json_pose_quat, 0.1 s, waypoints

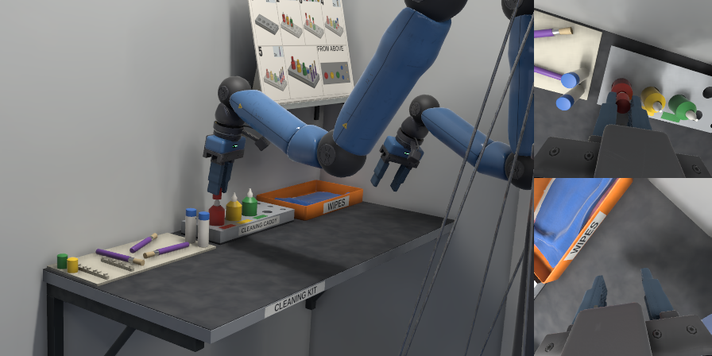R 428 -274 97, 42 0 -91, -52 -82 -24, 50. L 605 181 119, 17 2 -99, 14 -99 0, 20. Base. Camera -567 1476 517, 61 -77 -21, -78 -63 5
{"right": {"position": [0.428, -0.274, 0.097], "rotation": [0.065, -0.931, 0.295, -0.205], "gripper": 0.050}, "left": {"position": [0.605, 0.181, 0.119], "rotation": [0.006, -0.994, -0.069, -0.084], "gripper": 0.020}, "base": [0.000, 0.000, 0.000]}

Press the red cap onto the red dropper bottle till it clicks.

{"right": {"position": [0.427, -0.274, 0.097], "rotation": [0.064, -0.930, 0.299, -0.203]}, "left": {"position": [0.604, 0.181, 0.117], "gripper": 0.000}}
